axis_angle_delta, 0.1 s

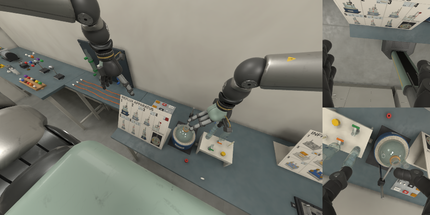R 471 -65 366, 0 0 -100, -47 88 0, 63, tips 0 -48 145, 23 103 129, 0 33 133, -23 103 129. L 399 394 488, 0 0 -100, 0 -100 0, 126, tips 0 76 145, 23 -74 147, 0 -74 147, -23 -74 147. Base. Camera 124 36 829, 57 27 -77, 43 -90 0

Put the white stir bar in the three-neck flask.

right position: -1.4 -1.0 -2.3; rotation: 0.00 0.01 1.00 7.5; gripper: 4.6; thumb: 0.0 0.9 -0.9; index: 0.0 0.0 0.0; middle: 0.0 -1.1 -0.3; ring: 0.0 0.0 0.0
left position: 0.0 -0.1 0.0
base: 0.0 0.0 0.0
